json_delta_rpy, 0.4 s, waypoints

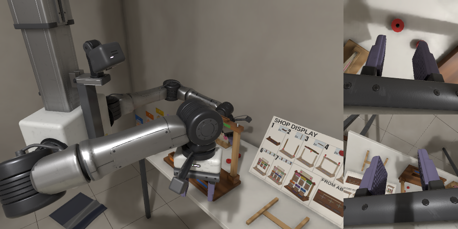R 558 -300 409, 0 0 -100, -100 1 0, 48. L 637 418 108, 36 -5 -93, -15 -99 0, 42. Camera 625 -714 801, -25 86 -44, 97 26 -4

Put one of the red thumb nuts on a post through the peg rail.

{"right": {"position": {"x": 0.3, "y": -0.1, "z": 0.2}}, "left": {"position": {"x": 28.8, "y": 0.4, "z": -86.6}, "rotation": {"roll": -0.9, "pitch": -3.8, "yaw": 0.0}}}
